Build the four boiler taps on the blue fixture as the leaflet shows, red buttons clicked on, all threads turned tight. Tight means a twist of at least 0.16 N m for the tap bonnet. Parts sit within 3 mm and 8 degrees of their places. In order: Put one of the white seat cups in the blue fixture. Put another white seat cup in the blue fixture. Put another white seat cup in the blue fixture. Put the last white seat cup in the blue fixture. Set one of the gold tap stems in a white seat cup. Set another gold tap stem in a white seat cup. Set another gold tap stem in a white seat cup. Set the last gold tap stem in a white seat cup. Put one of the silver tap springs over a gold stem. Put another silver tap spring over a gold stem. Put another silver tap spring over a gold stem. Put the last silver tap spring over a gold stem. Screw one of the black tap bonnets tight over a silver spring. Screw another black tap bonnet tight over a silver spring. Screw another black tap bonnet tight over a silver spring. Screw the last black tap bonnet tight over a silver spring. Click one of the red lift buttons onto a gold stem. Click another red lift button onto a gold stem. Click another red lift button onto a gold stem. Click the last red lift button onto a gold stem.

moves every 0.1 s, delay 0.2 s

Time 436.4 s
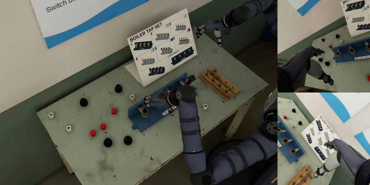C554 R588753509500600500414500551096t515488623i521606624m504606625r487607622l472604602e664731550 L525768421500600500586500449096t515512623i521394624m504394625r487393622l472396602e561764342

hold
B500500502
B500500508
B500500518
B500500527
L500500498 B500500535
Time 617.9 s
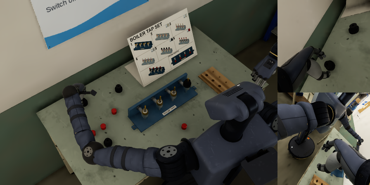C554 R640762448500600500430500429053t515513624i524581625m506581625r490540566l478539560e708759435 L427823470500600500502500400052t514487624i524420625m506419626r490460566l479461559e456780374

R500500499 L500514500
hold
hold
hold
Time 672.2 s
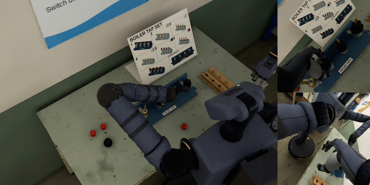C554 R640762448500600500430500429053t515513624i524581625m506581625r490540566l478539560e708759435 L529808458501600500541500409051t515486624i523420625m506420626r490460566l479461560e476717401

L501501499500452501500e516532530
L500502498499461500500
L500501499498472500500
L501500499499486500500
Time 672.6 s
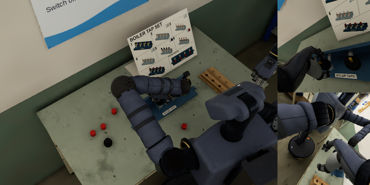C554 R640762448500600500430500429053t515513624i524581625m506581625r490540566l478539560e708759435 L530808458500600501591500459051t515486624i523420625m506420626r490460566l479461560e487723415

hold
hold
hold
hold
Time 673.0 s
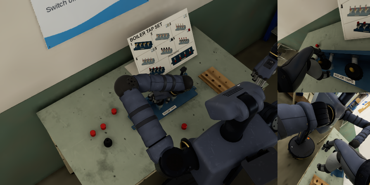C554 R640762448500600500430500429053t515513624i524581625m506581625r490540566l478539560e708759435 L530808457500600500597500477051t515486624i523420625m506420626r490460566l479461560e490727418

L500500500500497500500t500497500i501502500m500503500
L500500500500494500500t500495500i501505500m500505500
L500500500500494500500m500505500
L500500500500496500500t500496500i500505500m500505500
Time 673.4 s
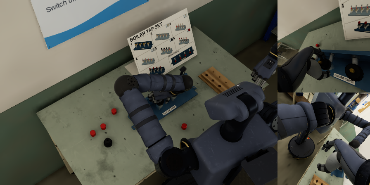C554 R640762448500600500430500429053t515513624i524581625m506581625r490540566l478539560e708759435 L530808457500600500598500479048t515485624i524421625m506422626r490460566l479461560e490727418

L500500500500499500500t500496500i500505500m500505500
L500500500500503500500t500496500i500505500m500505500
L500500500500510500500t500501500i500505500m500501500
L500500500500518500500t500495499i499502499m500503498r500500499
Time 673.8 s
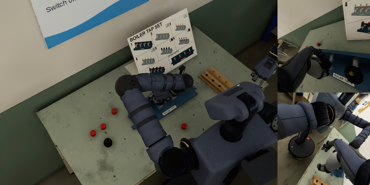C554 R640762448500600500430500429053t515513624i524581625m506581625r490540566l478539560e708759435 L530808458500600500599500483038t515481624i524427625m506427626r490460566l479461560e491727419

L500500500500528500500t501485497i499507498m500508497r500500497l500500498
L500500500500536500500t501475494i498511497m500512496
L500500500500544500500t501474493i499512497m500512496r500500497l501500497e474493476
L500500500500549500500i499512497m500513496r500500497l501499497
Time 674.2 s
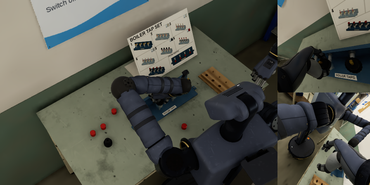C554 R640762448500600500430500429053t515513624i524581625m506581625r490540566l478539560e708759435 L530808458500600500588500453036t516480624i524429625m506428625r490460565l479461559e487726416

L499500500500551500500e465498464
L499500500500552500500t502475493r500500497l500500498
L499500500500552500500r500500497l500500498e469502461
L499500500500550499500
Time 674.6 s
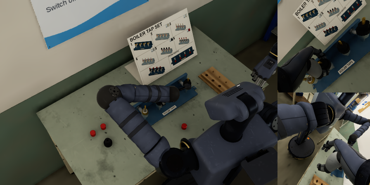C554 R640762448500600500430500429053t515513624i524581625m506581625r490540566l478539560e708759435 L530808458500600500526500404035t515479624i524429625m506429625r490460561l479460555e471725400

L499500500500542499500r500499497l500499498e487495476
L500500499500533499500
L500501499500528500500e506481495
L499500500500526500500i498513497r500499498l500499498
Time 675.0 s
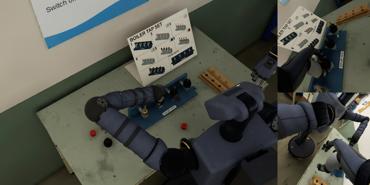C554 R640762448500600500430500429053t515513624i524581625m506581625r490540566l478539560e708759435 L530808457500600500469500405034t515479624i524429625m506428625r490459558l479460553e465724391

L499500500500524500500e498500497
L499500501500522499500e484528495
L499500500500522499500t503475493r499498499l500499500e480541495
L499500500500523500500
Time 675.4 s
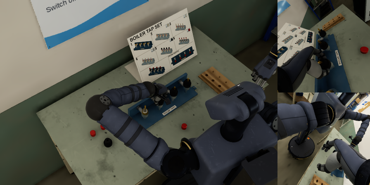C554 R640762448500600500430499429053t515513624i524581625m506581625r490540566l478539560e708759435 L530808457499600500437500422034t515479624i524429625m506429625r490458556l478459551e466719389

L500501500500527500500
L500501500500534500500
L499500500500538500500e502530516
L500501500500544500500
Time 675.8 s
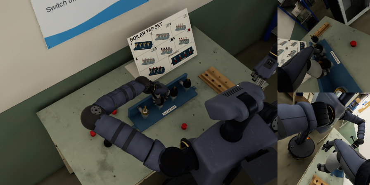C554 R640762448500600500430500429053t515513624i524581625m506581625r490540566l478539560e708759435 L530808458500600500413500451034t516479624i524429625m506429625r489457556l478458551e460735389

L500501500500549500500e516520531
L500500500500552500500
L500501500500553500500t500475493e528508538
L500500500500552500500
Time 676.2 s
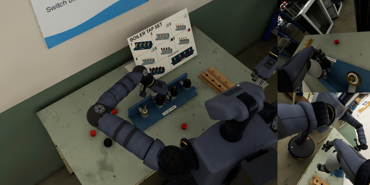C554 R640762448500600500430500429053t515513624i524581625m506581625r490540566l478539560e708759435 L530808458500600500401500515034t517478624i524429625m506429625r489457556l478458551e463746398

L500500500500552501500e533500534
L500501500500552501500
L500500500500552501500e533499528
L500500500500552501500
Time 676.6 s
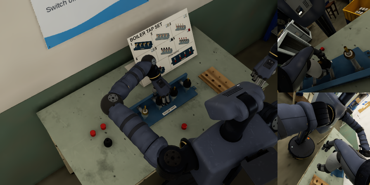C554 R640762448500600500430500429053t515513624i524581625m506581625r490540566l478539560e708759435 L530808458501600500439500579034t516478624i524429625m506429625r489457556l478458551e475749412

L500500500500552501500e527493518
L500500500500544501500e521487512
L500500500500533502500e517481508
L500500500501519502500
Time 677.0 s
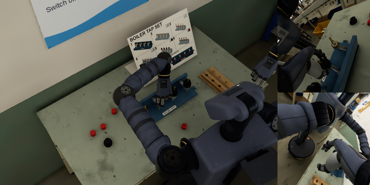C554 R640762448500600500430500429053t515513624i524581625m506581625r490540566l478539560e708759435 L530808457501600500509500600034t516478624i524429625m506429625r489457556l478458551e487748422

L500500500501508501500
hold
hold
L500500500500502501500t500480495i499510498m500510497
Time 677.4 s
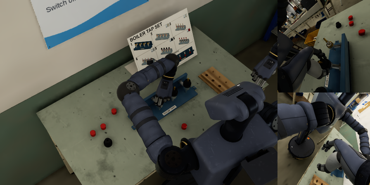C554 R640762448500600500430500429053t515513624i524581625m506581625r490540566l478539560e708759435 L530808457500600500532500595034t516478624i524429625m506429625r489457556l478458551e491743424

L500500500500503500500t500492499i499504499m500504499
L500500500500501500500t500501500i500499500m500499500
L500500500500497500500t500502500i500498500m500498500
L500500500500491500500t500503500i500497500m500497500
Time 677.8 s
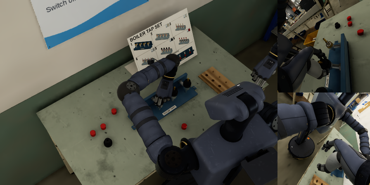C554 R640762448500600500430500429053t515513624i524581625m506581625r490540566l478539560e708759435 L530808457500600500535500594036t516479624i524428625m506428625r489457556l478458551e492743424

L500500500500486500500t500504500i500496500m500496500
L499500500500477500500t500506500i500493500m500494500r500501502l500500502e493501496
L499500500500468500500i500495500r500502506l501502505
L499500500500458500500t500503500r500502504l501504505e481504488
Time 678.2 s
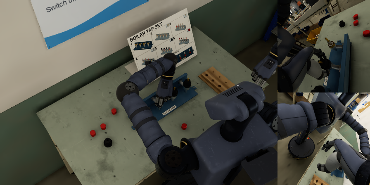C554 R640762448500600500430500429053t515513624i524581625m506581625r490540566l478539560e708759435 L530808458500600500520500598043t515483624i524424625m506424626r489457556l478458551e491744423

L500501500500450500500r500501507l501502505
L499500500500445500500r500501505l500500503e468500475
L499500499501445499500t500499500l500499503
L499499499501445499500t500499500l500500502e464495465
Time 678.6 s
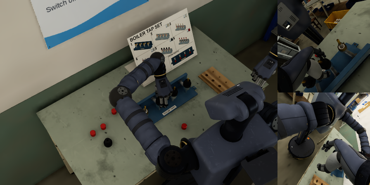C554 R640762448500600500430500429053t515513624i524581625m506581625r490540566l478539560e708759435 L530808458499600500456500590051t515487624i524420625m506420626r490459563l478461557e483746419

L500500499501445499500r500500501
L500500500501445500500l501501501e469490460
L500500500501445500500
L500499499501447499500e482477465
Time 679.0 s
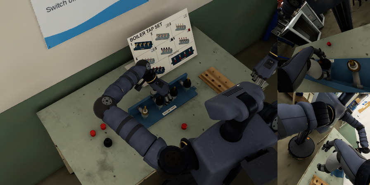C554 R640762448500600500430500429053t515513624i524581625m506581625r490540566l478539560e708759435 L529808458499600500404499530051t515486624i524420625m506420626r490460566l478461559e469744405

L500499499501449499500
L500499499501457499500e501460481
L501499500501467499500
L501500500501472500500
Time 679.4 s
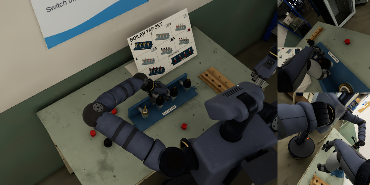C554 R639762448500600500430500429053t515513624i524581625m506581625r490540566l478539560e708759435 L529808458500600499411499455051t515486624i524420625m506420626r490460566l479461560e461735392

L501500500500473500500
L500499500500478500500e545443511
L500499499500484500500e532465507
L500500499499488500500e511489502
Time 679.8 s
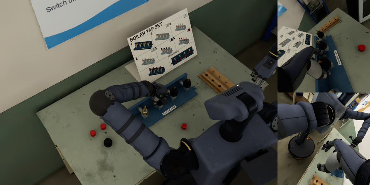C554 R639762448500600500430500429053t515513624i524581625m506581625r490540566l478539560e708759435 L529808458500600500436500423051t515486624i524420625m506420626r490460566l479461560e471714391

L499500500500489500500e493506498
L499500500500488500500
L500500500500488500500
L500499501500489500500
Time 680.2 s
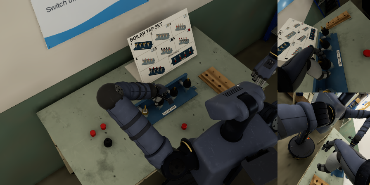C554 R640762448500600500430500429053t515513624i524581625m506581625r490540566l478539560e708759435 L530808457500600500451500413051t515486624i524420625m506420626r490460566l479461560e477707393

L500499500500489500500
L500500500500489500500
L500500500500487500500
L500501500500472500500
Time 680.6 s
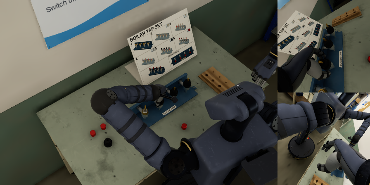C554 R640762448500600500430500429053t515513624i524581625m506581625r490540566l478539560e708759435 L530808457500600500466500406051t515486624i524420625m506420626r490460566l479461560e472713391

L500500500500456500500e509511522
L501500500501447500500
L501499501501445501500e535498539
L501500500500444501500
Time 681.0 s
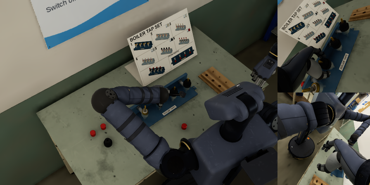C554 R639762448500600500430500429053t515513624i524581625m506581625r490540566l478539560e708759435 L529808458501600500514500401051t515486624i524420625m506420626r490460566l479461560e471718396

L501500500500444501500
L501501499499445500500e528518532
L500500499499446500500
L500500499499455500500
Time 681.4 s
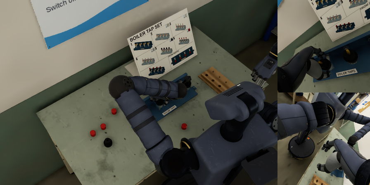C554 R640762448500600500430500429053t515513624i524581625m506581625r490540566l478539560e708759435 L530808458500600501582500442051t515486624i524420625m506420626r490460566l479461560e486719411

L501500500499466501500
L501500500499481500500
hold
L499501499500499500500
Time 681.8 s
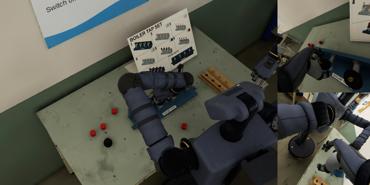C554 R640762448500600500430500429053t515513624i524581625m506581625r490540566l478539560e708759435 L530808458500600500600500499051t515486624i524420625m506420626r490460566l479461560e493725420

hold
L500500500
Lt500497500i499503500m500504500
L500499500500498500500t500495500i499505500m500505500
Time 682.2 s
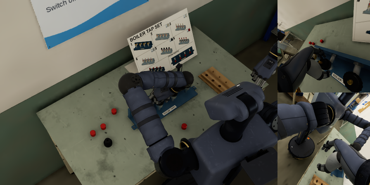C554 R640762448500600500430500429053t515513624i524581625m506581625r490540566l478539560e708759435 L529808457500600500600500501051t515486624i524420625m506420626r490460566l479461560e494726420

L500500500500495500500m500505500
L500500500500494500500t500496500i500505500m500505500
L500500500500495500500t500496500i500505500m500506500
L500500500500498500500m500506500
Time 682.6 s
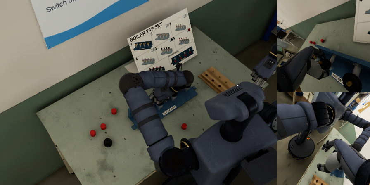C554 R640762448500600500430500429053t515513624i524581625m506581625r490540566l478539560e708759435 L530808458500600500600500506042t515482624i523425625m506425626r490460566l479461560e494726421

L500500500500503500500t500501500i501500500m500501500
L500500499500510500500t501491498i500504499m500504498r500500499l500500499
L500500500500517500500t501481496i499508498m500509496r500500497l500500497
L500500500500526500500t502474493i498513497m499513495l501500497e491491491
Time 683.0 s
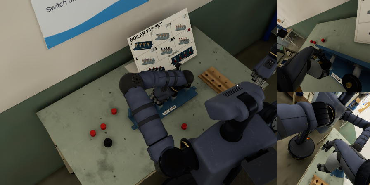C554 R640762448500600500430500429053t515513624i524581625m506581625r490540566l478539560e708759435 L529808458500600500600500505039t515482624i524427625m506428626r490460566l479461560e495727421

L500500500500535500500r500500497
L499500500500545500500t501475493i499513497m500513496r500500497l501499497
L499500500500551500500e471491475
L499500500500554500500r500500497
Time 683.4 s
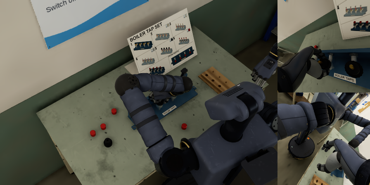C554 R640762448500600500430500429053t515513624i524581625m506581625r490540566l478539560e708759435 L530808458500600500593500462035t516479624i523428625m505429625r490460563l479461557e491724417

L500500500500555500500r500499497l500500498e464497464
L500500500500555500500
L500500500500554500500r500499497l500499498e467502461
L499500500500550499500
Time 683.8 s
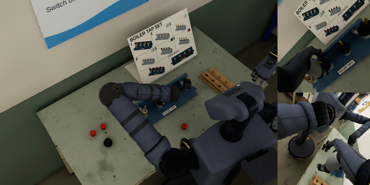C554 R640762448500600500430500429053t515513624i524581625m506581625r490540566l478539560e708759435 L530808458500600500538500407034t516479624i524429625m506429625r490460559l479460554e477721405

L500501499500545499500e488493476
L500501499500539499500r500499499l500499499
L500501500500530499500e513474497
L499500500500522500500e516477502
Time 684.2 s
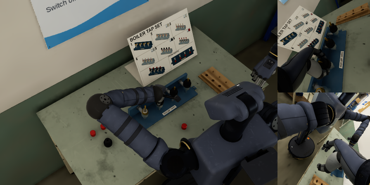C554 R640762448500600500430500429053t515513624i524581625m506581625r490540566l478539560e708759435 L530808457499600500468500405034t515478624i524429625m506429625r490459557l479459552e467720392

L499500500500518500500r500499499e504495501
L500500501500518500500e486520497
L499500501500519499500
L500501500500523500500e472553494
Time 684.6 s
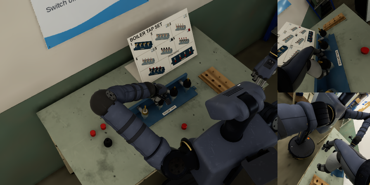C554 R640762448500600500430500429053t515513624i524581625m506581625r490540566l478539560e708759435 L530808458500600500439500421034t515479624i524429625m506429625r490458556l478458551e471713391

L500501500500530500500
L499500500500535500500
L499501500500541500500
L500501500500549500500
